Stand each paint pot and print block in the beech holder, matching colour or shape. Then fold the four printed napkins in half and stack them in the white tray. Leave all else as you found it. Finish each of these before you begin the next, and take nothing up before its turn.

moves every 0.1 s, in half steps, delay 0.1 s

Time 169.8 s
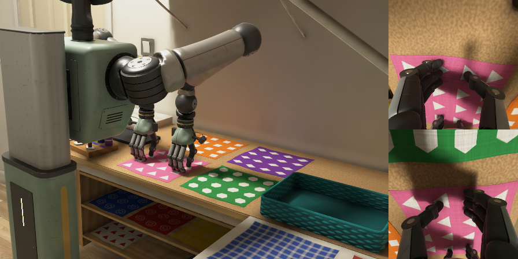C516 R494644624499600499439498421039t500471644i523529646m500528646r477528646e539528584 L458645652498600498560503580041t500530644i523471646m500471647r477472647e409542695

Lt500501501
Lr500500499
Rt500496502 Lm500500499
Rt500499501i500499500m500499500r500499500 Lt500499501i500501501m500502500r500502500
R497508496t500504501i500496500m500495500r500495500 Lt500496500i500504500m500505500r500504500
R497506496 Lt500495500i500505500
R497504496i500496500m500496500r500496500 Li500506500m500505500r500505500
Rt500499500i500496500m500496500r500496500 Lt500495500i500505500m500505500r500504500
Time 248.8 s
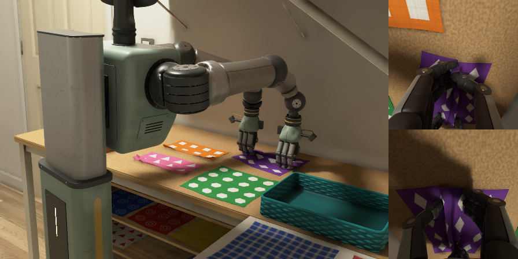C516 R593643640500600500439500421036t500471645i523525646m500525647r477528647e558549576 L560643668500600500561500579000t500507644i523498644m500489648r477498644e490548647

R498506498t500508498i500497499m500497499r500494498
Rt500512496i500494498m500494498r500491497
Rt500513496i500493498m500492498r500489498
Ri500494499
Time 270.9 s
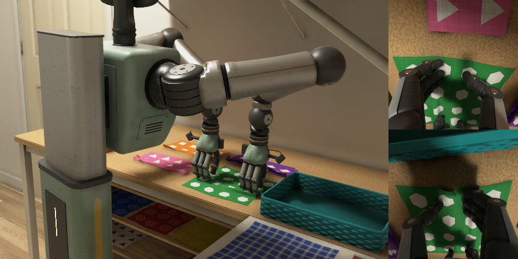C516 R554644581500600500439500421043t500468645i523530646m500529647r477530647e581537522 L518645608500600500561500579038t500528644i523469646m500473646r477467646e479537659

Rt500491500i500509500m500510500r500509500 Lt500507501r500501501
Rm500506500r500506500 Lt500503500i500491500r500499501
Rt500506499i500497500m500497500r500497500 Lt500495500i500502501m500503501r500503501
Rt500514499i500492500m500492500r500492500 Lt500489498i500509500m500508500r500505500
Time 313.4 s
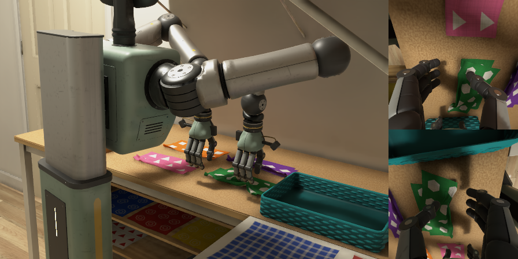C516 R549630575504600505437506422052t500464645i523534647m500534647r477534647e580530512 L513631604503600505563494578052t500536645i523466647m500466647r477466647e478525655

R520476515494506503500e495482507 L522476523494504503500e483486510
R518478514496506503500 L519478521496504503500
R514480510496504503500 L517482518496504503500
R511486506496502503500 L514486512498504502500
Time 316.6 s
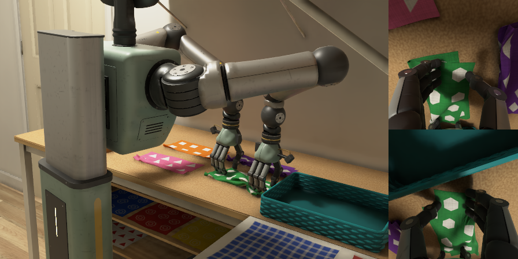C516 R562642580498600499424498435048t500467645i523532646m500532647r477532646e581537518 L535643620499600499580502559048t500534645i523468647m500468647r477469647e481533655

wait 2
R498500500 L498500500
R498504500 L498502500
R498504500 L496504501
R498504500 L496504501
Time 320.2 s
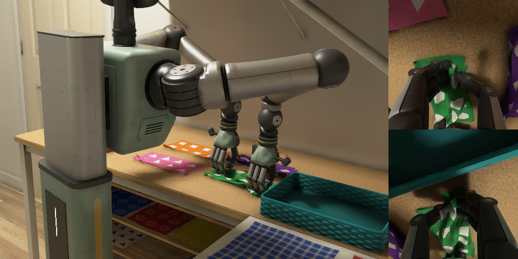C516 R560644578498600499424498435007t500489641i523513645m500514645r477513645e582538517 L533645618497600498581504559008t500512641i523486645m500486645r477486645e481534655

Rt500496502i500501501r500501501 Lt500502502i500500501m500501501r500500501
Rt500497502m500501501 Lt500504502m500500501
Li500499501
Rt500498501
Lt500503501
R498500498
Rt500498501 L496500501r500499501
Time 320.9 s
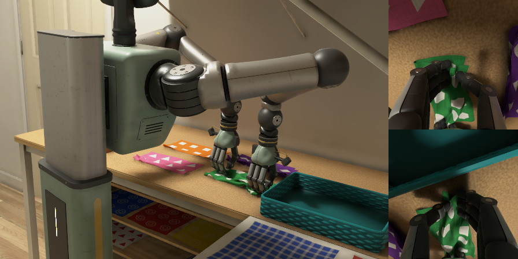C516 R560644578498600499424498435012t500485644i523514646m500515646r477514646e582538517 L533645618497600498581504559011t500515643i523487646m500487646r477487646e481534655

Lm500499501
Lt500502501
hold
Rt500501500i500499500m500499500r500499500 Lt500499500i500501500m500501500r500501500
R498500498t500505498i500497499m500497499r500497499 L496500499t500494498i500503499m500503499r500503499
R496500499t500510496i500494498m500495498r500495498 L494500499t500490496i500505498m500505498r500505498
R493500497t500510496r500495498 L494500499t500490496i500505498m500505498r500505498
Ri500496499m500496499r500496499 L496500499i500504499
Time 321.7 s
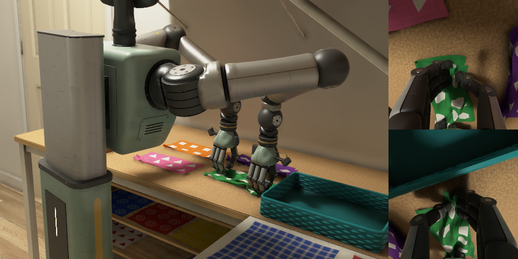C516 R560644578498600499424498435006t500488643i523512645m500512645r477512645e582538517 L532645618497600498581504559006t500512642i523489645m500489646r477489645e481534655

R496498499r500497500 L495498497t500495499m500504499
R496498499t500504499i500498500m500497500 Li500502500r500502500
Rm500496500 L496500499m500504499
Rt500504499i500498500r500498500 L496500501t500495499i500502500m500505499r500502500
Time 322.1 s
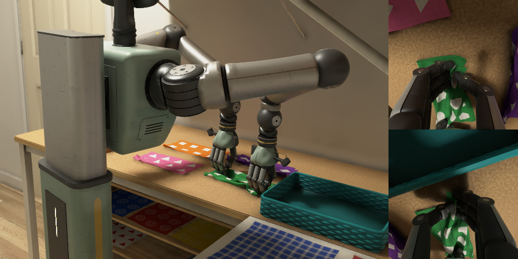C516 R559644577498600499424498435000t500493641i523508644m500511645r477508644e582538516 L532645618497600498581504559001t500508642i523493644m500490645r477492644e481534655

Rt500505498i500498500m500495499 Lt500495498r500503499
Rr500498500 Li500502500m500506499
Rt500506498i500498500 Lt500494497
Rm500494499 Lt500494498i500502500
Rr500499500 Lm500506498r500502500
hold
Rt500507497i500498500m500493498r500498500 Lt500493497i500502499m500507497r500503499
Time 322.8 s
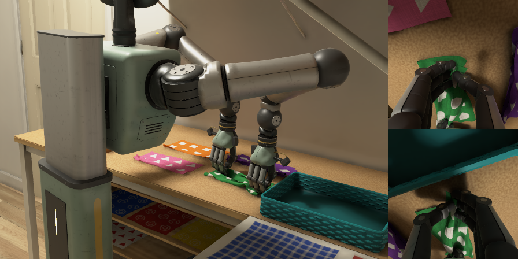C516 R559644577498600499424498435000t500493642i523505645m500511646r477505644e582538516 L531644618497600498581504559000t500508642i523495645m500490646r477494645e481534655

Lm500507498r500503499
Li500502499
hold
Rt500508497
R498498498 L498498500
R496494499m500492498r500499500 L498494500
R496488499i500499499 L498488500
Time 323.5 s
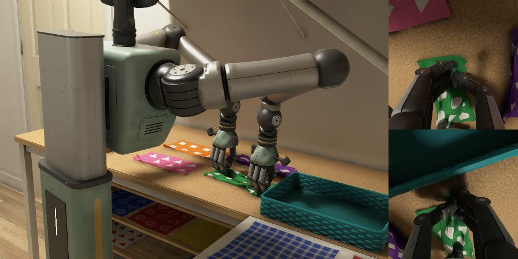C516 R559643577498600499424498435000t500493643i523504645m500511646r477504645e582538516 L532644618497600498581504559000t500508642i523496644m500490646r477495645e481534655

R498482500r500498499 L496482501
R498480500i500498500m500491497 L496480499m500508497
R498480500t500507497i500499500 L498480498
R498480500 L498482498
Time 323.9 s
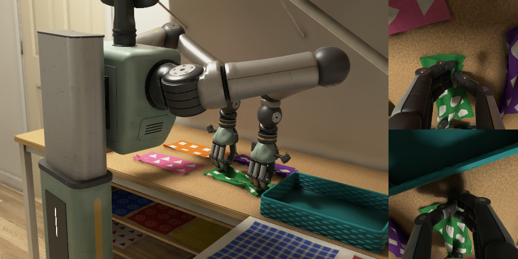C516 R559641577498600499424498435000t500494643i523503644m500511647r477503644e581536515 L531641618497600498581504559000t500508642i523496644m500490647r477496644e480532656

R498482500m500490497 L498484500
R496486501t500508497 L498486500
R496490501t500508496r500499500 L498488500t500493497
R498492500498500500500i500499500
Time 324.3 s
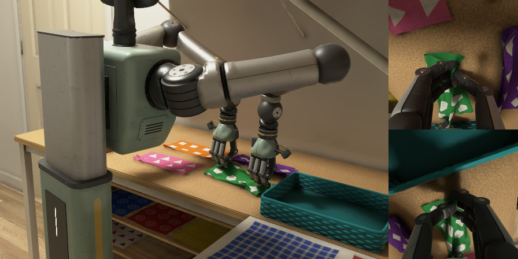C516 R559637577498600499424498435000t500494643i523502644m500511647r477502644e581535514 L532638618497600498581504559000t500508642i523496644m500490647r477496644e479530656

hold
Rr500499500
Rt500508496
Rm500489496 Li500501500
Rr500499500
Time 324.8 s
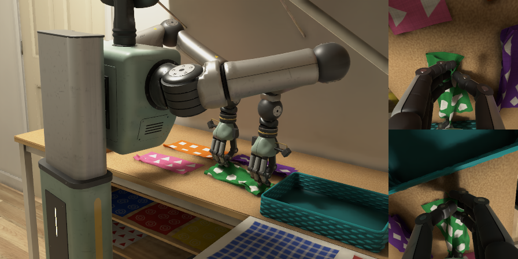C516 R559636577498600498424497435000t500495643i523501644m500512648r477502644e581534515 L532637618497600498581504559000t500507642i523497644m500490647r477496644e479529656

L496498501t500493497
Li500501500
Ri500499500
L498498500r500502500
L498496500
R498490502r500499499 L494490499500498500500
R497482505502498500500 L488482498502494498500t500492497r500502499
R497472507502496498500e496480501 L483474496502492498500i500501500m500509497
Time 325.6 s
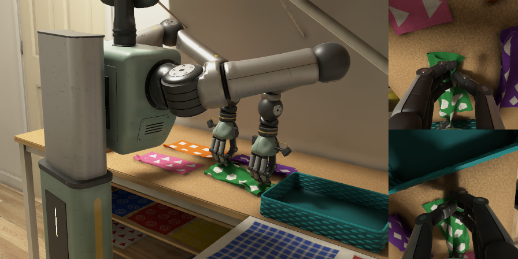C516 R559635577498600498424497435000t500495643i523500644m500512648r477501644e581534515 L531636617497600498580504560000t500507643i523498644m500490647r477496645e479529656

R497466507502496498500r500499500 L479468495502492498500
R497462510502496498500 L479464495502490498500
R497464510502496498500 L481464495502488498500i500501500e484474502
R499464510502494498500 L486462498502490498500
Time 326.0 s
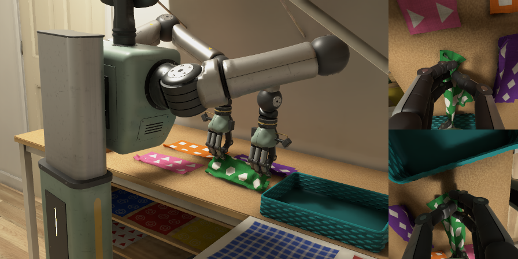C516 R559628579500600500426500433000t500495643i523500644m500512648r477501644e580530514 L527629616499600499575501566000t500507643i523499644m500489647r477497644e476525658

R499462510502494498500 L488462498502492498500m500510497
R502462514502494498500 L488464502502492498500
R502462516502494498500 L491464505504492497500t500492496r500502499
R504462516502494498500e493476505 L495462505504492497500m500510496
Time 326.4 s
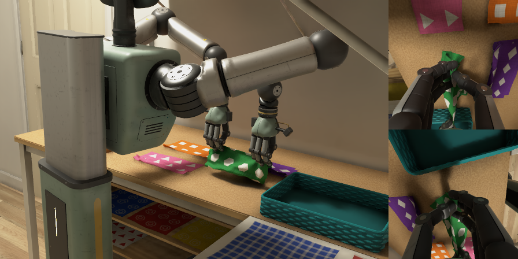C516 R560620582501600501429502429000t500495643i523500644m500512648r477501644e579526514 L525621616501600501571499571000t500507643i523499644m500489647r477497644e472519658

R504462514502492498500e487466508 L495464505502492498500
R504464514502492498500e485460506 L495464507502494498500
R504464516502492498500e486468504 L497464508502494498500
R505464518504494497500e490478503 L499466510502494498500
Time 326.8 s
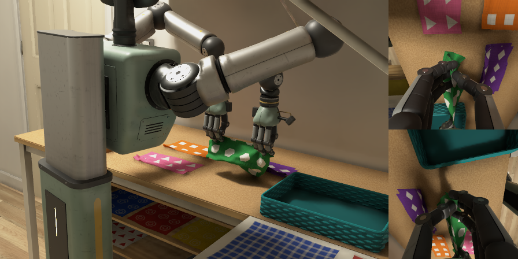C516 R561612585503600503433504425000t500495643i523500644m500512648r477501644e576519515 L525613618503600503567496574000t500507643i523499644m500490647r477497644e469514658

R507466517504494497500 L501466510504494499500
R511466519 L504466512504494497500
R511468521502496498500 L506468513
R511468523 L507470517502498498500
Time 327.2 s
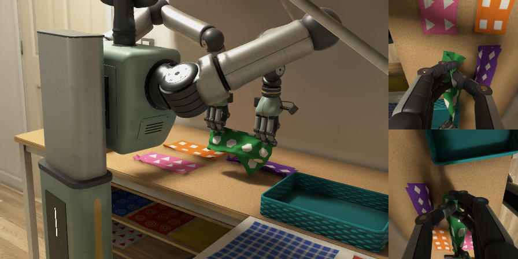C516 R563605589504600505436506423000t500495643i523500644m500512648r477501644e574515515 L526606620504600505563494577000t500507643i523499644m500490647r477497644e466510658

R513470522502498498500 L509472519504498497500e490474487
R513472522504498497500 L511472521504498497500e489464479
R513472520504498497500e488478512 L511472519502498498500e491472483
R513474518504498497500e480468513 L510474517502496498500
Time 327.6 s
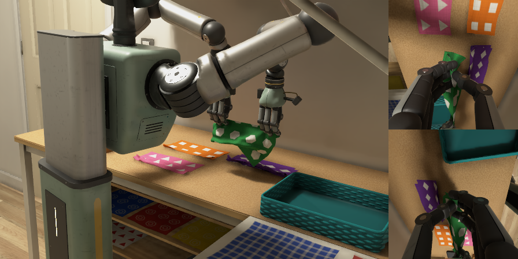C516 R567599594505600507438509422000t500495643i523500644m500512648r477501644e573512517 L529600625505600507562491578000t500507643i523499644m500490647r477497644e464505655

R511476519 L508478515
R508482515502498498500 L506482513502498500500
R505486509 L503488510502500500500
R501492504 L500494502
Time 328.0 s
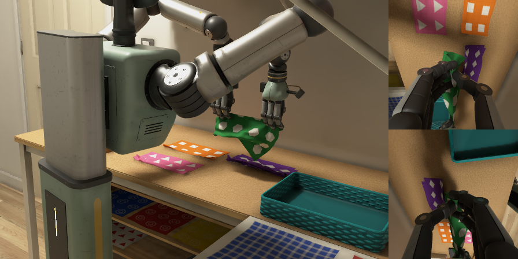C516 R569595598507599508439511421000t500495643i523500644m500512648r477501644e570507519 L531596628506600508561490579000t500507643i523499644m500490647r477497644e462502654

L498496500
hold
hold
hold
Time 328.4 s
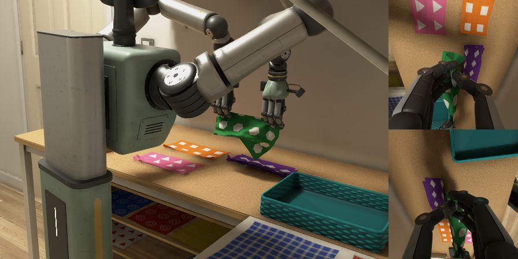C516 R569594598507599508439511421000t500495643i523500644m500512648r477501644e569507519 L531595628506599508561490579000t500507643i523499644m500490647r477497644e462502653

hold
hold
hold
R498506500 L496506501
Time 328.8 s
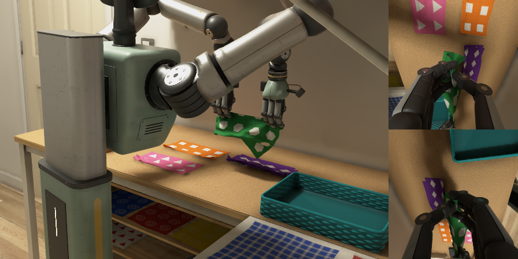C516 R570594598507599508439511421000t500495643i523500644m500512648r477501644e569507519 L531595628506599508561490579000t500507643i523499644m500490647r477497644e462502653

R500514502 L498514502
R500522502 L500522502
R498528502 L500528502
R495530497 L495528497502500498500
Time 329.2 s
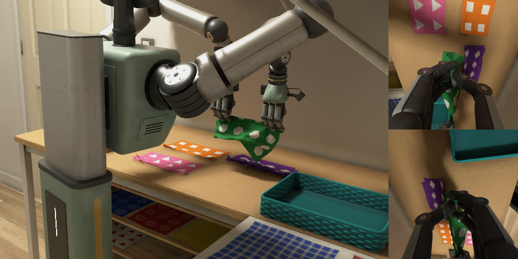C516 R570598599507599508439511421000t500495643i523500644m500512648r477501644e570508520 L531599628506599508561490579000t500507643i523499644m500490647r477497644e463503654

R490526489502500500500 L488526490
R484522484 L484522484502500498500
R481520482502500498500 L481520482
R481518482 L481520481502500498500
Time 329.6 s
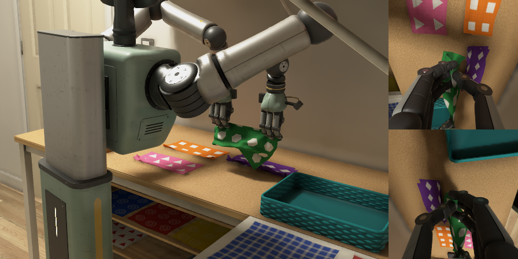C516 R568604596507599509439511421000t500495643i523500644m500512648r477501644e572511519 L529605626507599509561488579000t500507643i523499644m500490647r477497644e465506655

R481518481502500498500 L481520482
R483520480 L481520482502500498500
R483520480502500498500e505506489 L483520482
R481518482502500500500e503504492 L481520481
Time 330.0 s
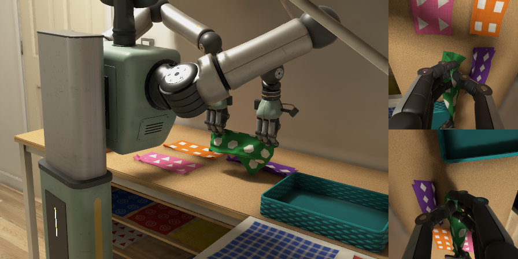C516 R565609592508599510440513421000t500495643i523500644m500512648r477501644e573514516 L526610622508599511560486578000t500507643i523499644m500490647r477497644e466508656

R481518482 L481520481
R481520481 L481518482
R483520480 L481518482
R481520482 L481520482
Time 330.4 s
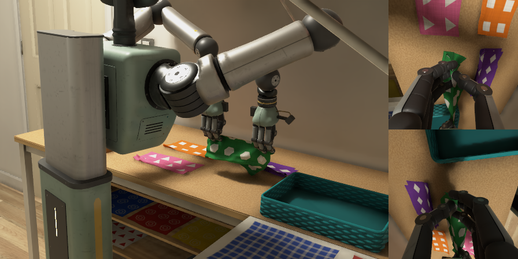C516 R561614588508599511440514421000t500495643i523500644m500512648r477501644e574515514 L523614618508599511560486579000t500507643i523499644m500490647r477497644e468510656

R481518482 L481520482
R481518481 L481520482
R483520482 L481520482e511506492
R483520482 L483520482
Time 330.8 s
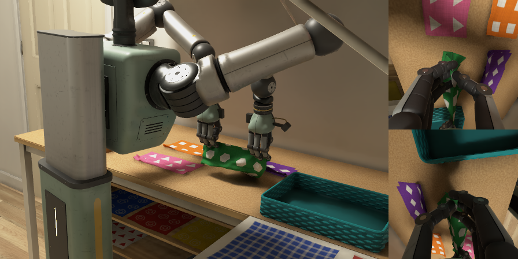C516 R558618584508599511440514421000t500495643i523500644m500512648r477501644e575518513 L519619614508599511560486579000t500507643i523499644m500490647r477497644e470512655

R483520482498500500500 L483520482498500500500
R483520482 L481520482
R481520482496500503500 L482520484498500502500
R481518482 L484518484498500502500
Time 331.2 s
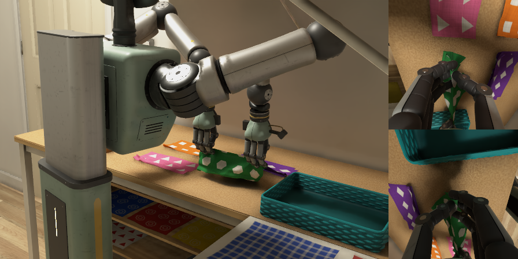C516 R555623580508599510440513421000t500495643i523500644m500512648r477501644e576520512 L516624610508599510560487579000t500507643i523499644m500490647r477497644e473514654

R486514486 L486514484496500503500
R488510490498500500500 L488512488
R491508493 L491508493
hold
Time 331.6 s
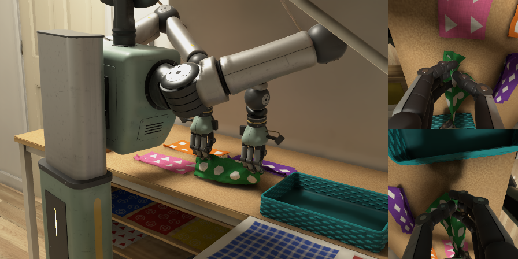C516 R552627577507599508439511421000t500495643i523500644m500512648r477501644e577522513 L514627607506599508561490579000t500507643i523499644m500490647r477497644e475517654

hold
hold
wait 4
R495500507500500502500
R494502513501500504500
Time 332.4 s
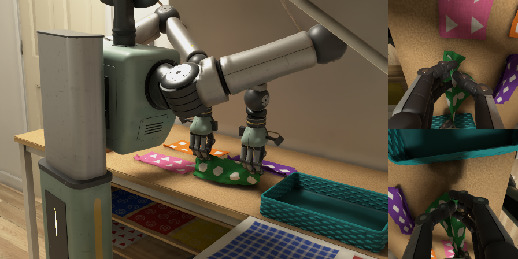C516 R552627577506599508439510421000t500495643i523500644m500512648r477501644e577522513 L513628607506599508561490579000t500507643i523499644m500490647r477497644e475517654

R493506521503500506500
R492508525503500508500
R490508528503500508500
R490508530503500508500 Lr500501500
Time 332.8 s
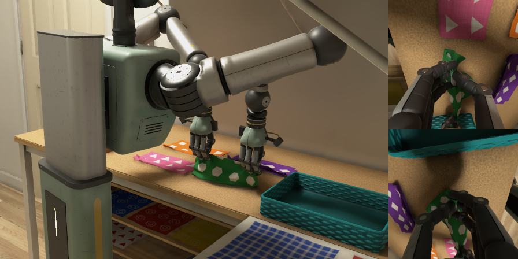C516 R551628581502600509439509421000t500495643i523500644m500512648r477501644e578524515 L513628607506599508561490579000t500507643i523499644m500490647r477498644e475517654

R492508529501500510500
R490508528501498510500
R490508528503498508500
R490508528503500508500
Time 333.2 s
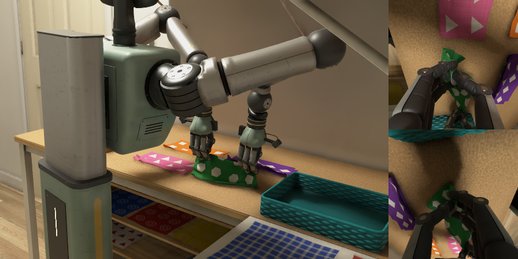C516 R549631588495599511439505421000t500495643i523500644m500512648r477501644e579527519 L513628607506599508561490579000t500507643i523499644m500490647r477499644e475517654

R490510528503500508500
R490514526501500506500
R489516524501500506500
R489520520
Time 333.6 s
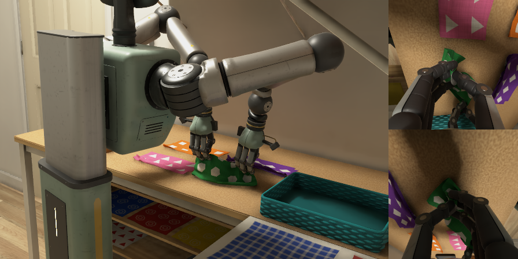C516 R547633594489599512439503421000t500495643i523500644m500512648r477501644e579529523 L513628607506599508561490579000t500507643i523499644m500490647r477499644e475517654

R489520520501500504500
R489520520501500504500
R488518518503500504500
R490516516
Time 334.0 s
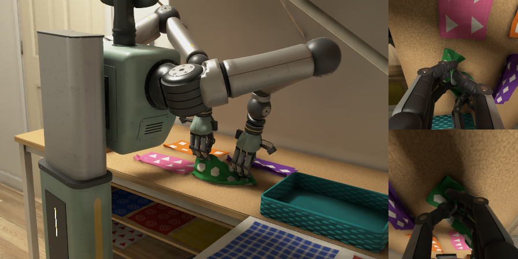C516 R545638599486598512439501421000t500495643i523500644m500512648r477501644e580533528 L513628607506599508561490579000t500507643i523499644m500490647r477499644e475517654

R494510511500500502500
R493508507
hold
hold
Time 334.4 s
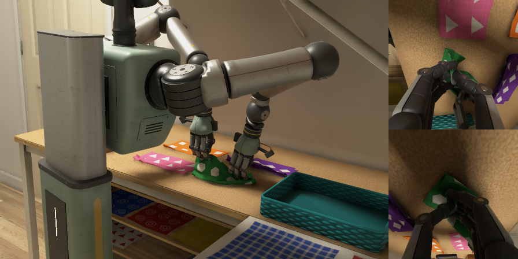C516 R544641601484598513439500421000t500495643i523500644m500512648r477501644e580535531 L513628607506599508561490579000t500507643i523499644m500490647r477499644e475517654

R498498500
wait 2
R498500500
hold
R498502500
R498504500
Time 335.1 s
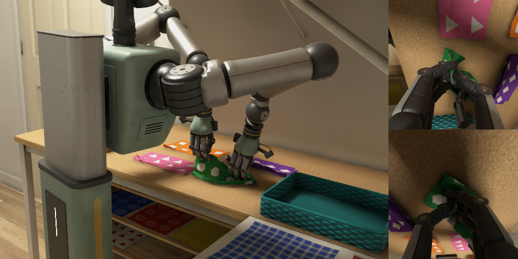C516 R544641601484598513439500421000t500495643i523500644m500512648r477501644e580536531 L513628607506599508561490579000t500507643i523499644m500490647r477499644e475517654

R498506498
R498504498
R498504498
hold
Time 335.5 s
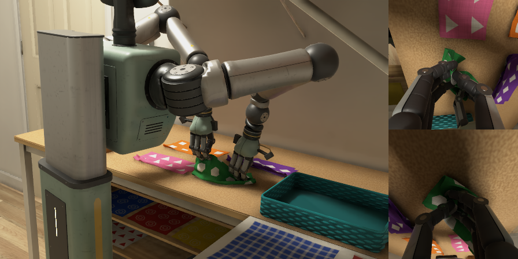C516 R544642601484598513439500421000t500495643i523500644m500512648r477501644e580536531 L513628607506599508561490579000t500507643i523499644m500490647r477499644e475517654

hold
hold
hold
L498496500
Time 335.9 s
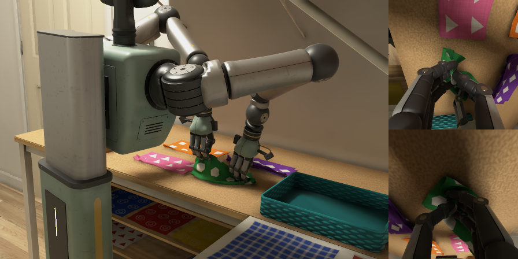C516 R544643601484598513439500421000t500495643i523500644m500512648r477501644e580537531 L513628607506599508561490579000t500507643i523499644m500490647r477499644e475517654

L498490500t500494498m500509497r500499501
L498486500498500498500t500496498i500499501m500508497
L498482502t500497499i500498501r500498501
L498482502498500498500m500507498
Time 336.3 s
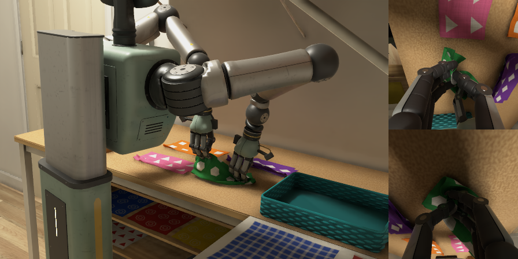C516 R544643601484598513439500421000t500495643i523500644m500512648r477501644e580537531 L513626607507600508561490579000t500507643i523499644m500489648r477498645e474517654

L500482502496500499500
L500482500t500498500i500499501
L498482502498500498500
R498500500 L498482502498500498500
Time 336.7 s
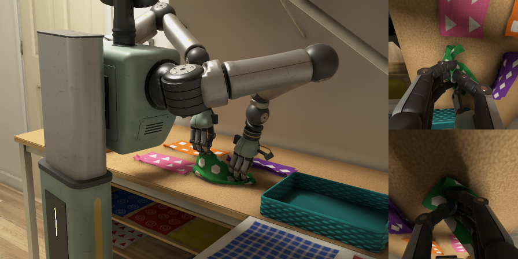C516 R544643601484598513439500421000t500495643i523500644m500512648r477501644e580537531 L514622607507600505561491579000t500507644i523497645m500490648r477497645e471515656

L500482502
L500484500498500500500
L498486500496500501500
L498488500
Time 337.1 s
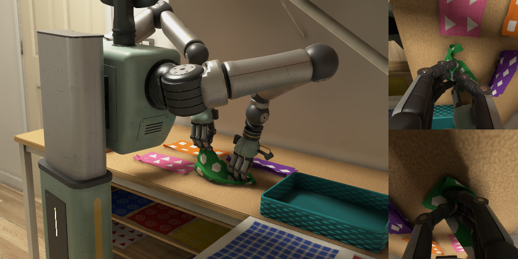C516 R544643601484598513439500421000t500495643i523500644m500512648r477501644e580537531 L514619608508600504561492579000t500508644i523497646m500490648r477497645e469513657

L498492500
L498496500500500498500
hold
L498498500
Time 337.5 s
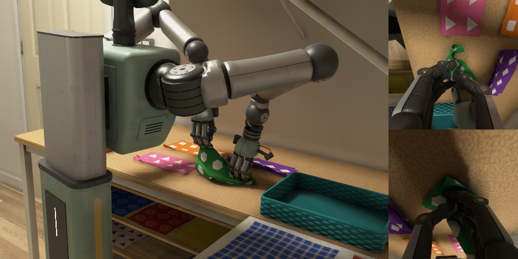C516 R544643601484598513439500421000t500495643i523500644m500512648r477501644e580537531 L514617608508600502561493579000t500508644i523497646m500490648r477497645e467513658

hold
hold
R500490498 Lt500494497i500502499m500508497r500501500
R503480493 L500498500t500490495i500504498m500510496r500504499
R507472491500500498500 L500496502500500502500t500489495i500504498m500511496
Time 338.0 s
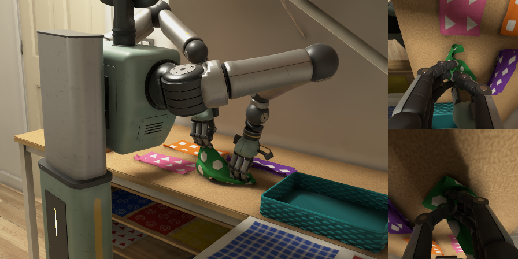C516 R544642601484598513439500421000t500495643i523500644m500512648r477501644e580536531 L514617608509600502561493579000t500508644i523497646m500490648r477497645e467513658

R508464489499500496500 L500494502
R506460489497500494500 L500494502
R508462489e493470493 L500496502502500500500m500512495
R509462491497500496500 L501494504i500501500r500501500
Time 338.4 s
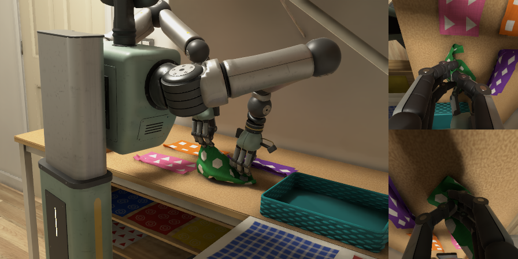C516 R546635599487598512439501421000t500495643i523500644m500512648r477501644e579532527 L515616608507600502561494579000t500506644i523501644m500489648r477500644e467512658

R510462488497500494500 L503492506502500502500
R510462488499500494500 L505488507
R513464490497500494500 L507484509m500513495
R513464490497500494500 L510482511t500490495
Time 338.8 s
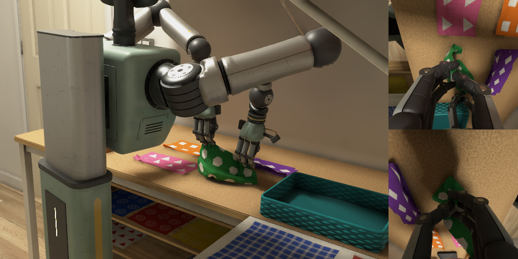C516 R549627596490599511439503421000t500495643i523500644m500512648r477501644e578526524 L516615610507600504561493579000t500506644i523501644m500489648r477501644e467511657

R513462492497500494500 L510484511e495488493
R513464490497500494500 L508484511502500502500e497488492
R515462490497500494500 L507482509e497492496
R513464490499500494500 L509482509e498494498
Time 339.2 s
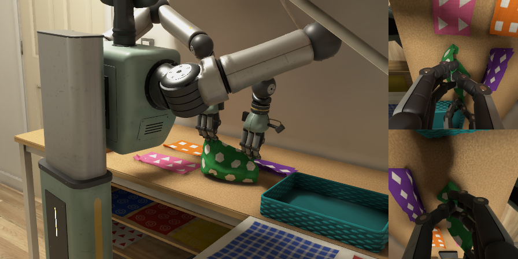C516 R552620594494599509439504421000t500495643i523500644m500512648r477501644e577521521 L519611612506600504561493579000t500506644i523501644m500489648r477501644e466509656

R513464492499500494500 L510484511e498494498
R513464492497500494500 L510484511500500502500
R515464490497500494500 L508482511
R513464490497500494500 L508482511
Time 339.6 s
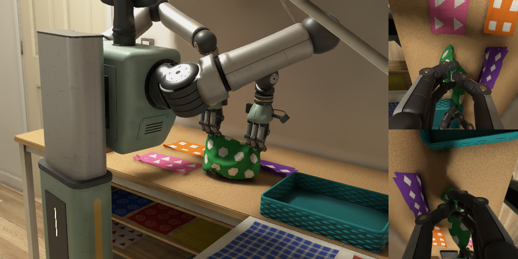C516 R556612592499600508439505421000t500495643i523500644m500512648r477501644e575517518 L521608614505600505561493579000t500506644i523501644m500489648r477501644e465507656

R513462492497500492500 L510482511502500500500
R516464498 L510482513
R516466502499500494500e488480500 L510480517502500500500
R520470509e488480504 L513478522
